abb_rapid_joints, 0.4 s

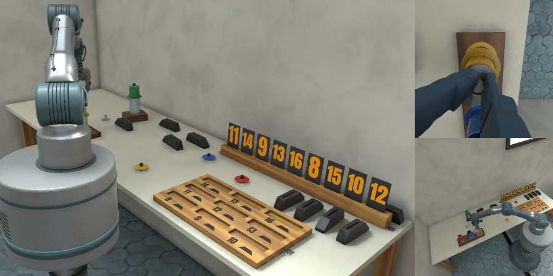R joints -68 56 63 0 60 -12, 299 658 167, 0 0 -100, -98 18 0, 11. Torso joints 246. Base. Camera -304 -1155 740, 55 75 -37, 81 -58 3
MoveAbsJ [-67.7,56.1,63.0,0.2,60.5,-12.2], vmax, fine, tool0;
g_MoveTo 10.7;
Set_torso [246.4];
Set_base [0.0,0.0,0.0];

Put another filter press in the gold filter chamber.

MoveAbsJ [-67.8,56.3,62.9,0.2,60.5,-12.2], vmax, fine, tool0;
g_MoveTo 25.7;
